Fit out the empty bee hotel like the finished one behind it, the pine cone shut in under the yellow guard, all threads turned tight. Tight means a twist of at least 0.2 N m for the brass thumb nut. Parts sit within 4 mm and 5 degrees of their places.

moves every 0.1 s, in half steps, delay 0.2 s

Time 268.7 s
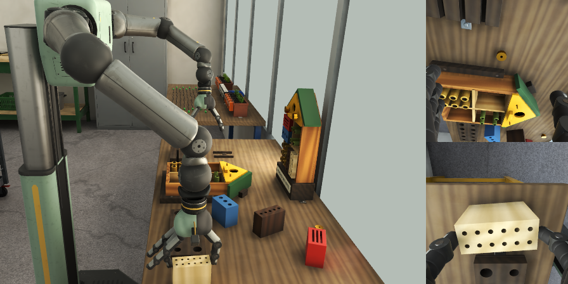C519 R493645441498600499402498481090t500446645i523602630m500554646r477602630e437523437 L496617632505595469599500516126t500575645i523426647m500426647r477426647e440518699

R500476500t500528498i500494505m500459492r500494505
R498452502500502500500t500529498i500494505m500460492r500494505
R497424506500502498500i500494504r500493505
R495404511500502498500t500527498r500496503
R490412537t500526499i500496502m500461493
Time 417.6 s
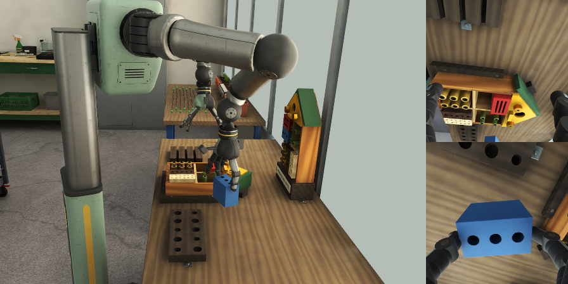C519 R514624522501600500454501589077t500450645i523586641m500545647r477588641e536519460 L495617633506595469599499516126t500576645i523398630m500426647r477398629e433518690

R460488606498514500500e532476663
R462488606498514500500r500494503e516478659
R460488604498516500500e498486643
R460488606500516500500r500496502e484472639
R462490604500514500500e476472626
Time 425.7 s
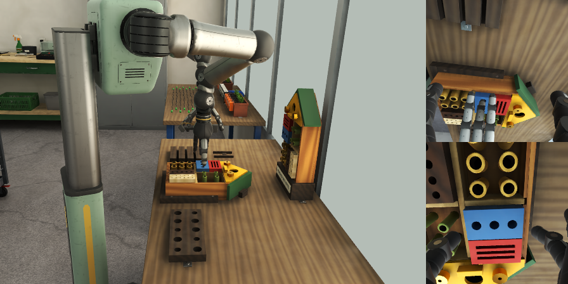C519 R493632590501600501482499598089t500444645i523591638m500551647r477590639e535522543 L495618633506595469599499516126t500576645i523398630m500426647r477398629e433518690

R513428473500466496500i500502498
R525450457500466496500t500502499
R539470438503464494500t500502500m500496501
R549488421502464496500t500503500i500502498m500500501e527474419
R552498413500466496500m500501500
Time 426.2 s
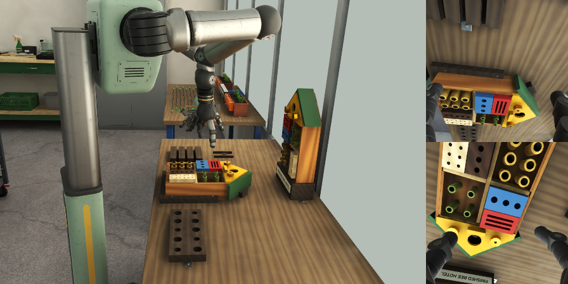C519 R498613583505600503452499588093t500443645i523601631m500553646r477602629e538504537 L495618633506595469599499516126t500576645i523398630m500426647r477398629e433518690

R552498411502466496500
R552498413502466496500
R552500411502464496500
R552502413504464496500e507522350
R554500413504466496500e493544332
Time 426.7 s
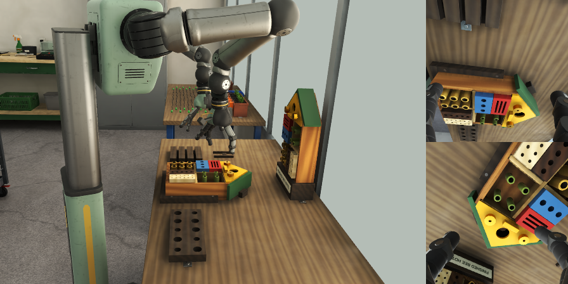C519 R512613560507600507426500568092t500444645i523601631m500554647r477603629e545499510 L495618633506595469599499516126t500576645i523398630m500426647r477398629e433518690

R550502415502468496500e479536351
R542500428502472498500e469526378
R529498453500480498500e474520413
R515500474500490498500e483518454
R505500491500496498500e494508485
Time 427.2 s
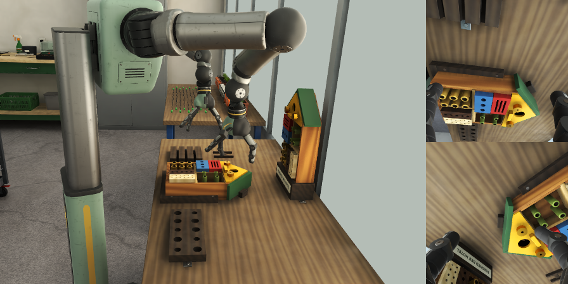C519 R525613539506599512410500544092t500444645i523601631m500554647r477602629e541506470 L496617633506595469599499516126t500576645i523398630m500426647r477398629e433518690

Re500502500
hold
hold
hold
hold
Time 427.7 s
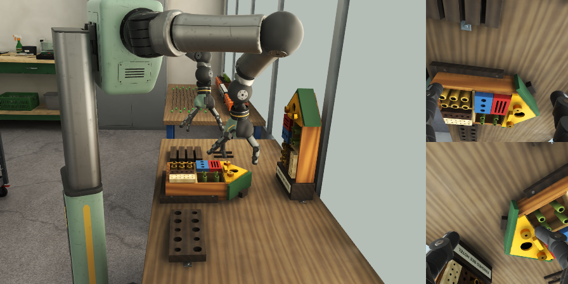C519 R526613537506599512409501541092t500444645i523601631m500554647r477603629e538509464 L496618633506595469599499516126t500576645i523398630m500426647r477398629e433518690

R496498500
R496498502
hold
hold
hold
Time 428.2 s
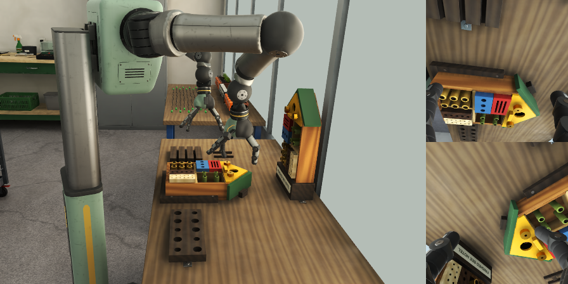C519 R526613538506599512409501541092t500444645i523601631m500554647r477603629e538509464 L495618633506595469599499516126t500576645i523398630m500426647r477398629e433518690

hold
hold
hold
hold
hold
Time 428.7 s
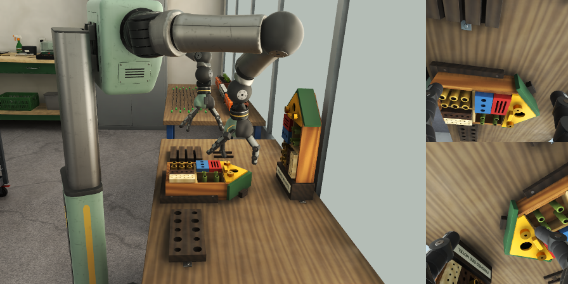C519 R526613538506599512409501541092t500444645i523601631m500554647r477603629e538509464 L496618633506595469599499516126t500576645i523398630m500426647r477398629e433518690

hold
hold
hold
hold
hold
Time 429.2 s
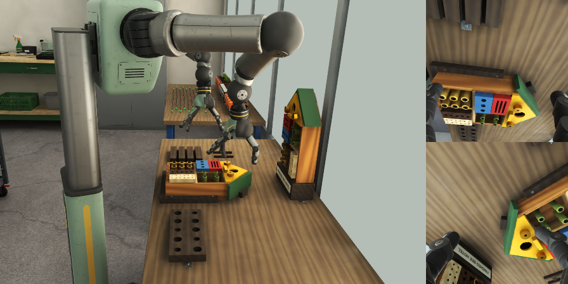C519 R526613538506599512409501541092t500444645i523601631m500554647r477603629e538509464 L496618633506595469599499516126t500576645i523398630m500426647r477398629e433518690

done
